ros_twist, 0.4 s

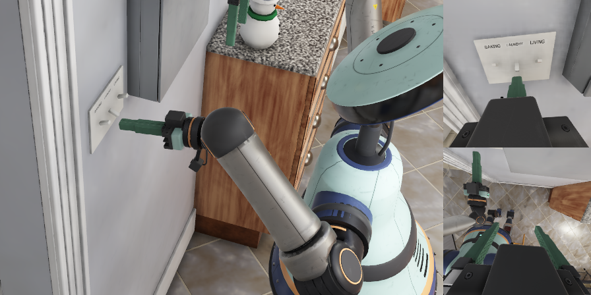R 353 -211 1364, 0 0 -100, 0 -100 0, 80. L 533 -48 1173, 99 1 -17, 1 -100 0, 0. Camera 72 1064 2197, 16 -73 -67, -95 -29 8

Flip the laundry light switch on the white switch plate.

right_twist: {linear: {x: 0.000, y: 0.000, z: 0.000}, angular: {x: 0.00, y: 0.00, z: 0.00}}
right_gripper: {position: 0.080}
left_twist: {linear: {x: 0.033, y: 0.000, z: 0.023}, angular: {x: -0.01, y: -0.07, z: 0.00}}
left_gripper: {position: 0.000}
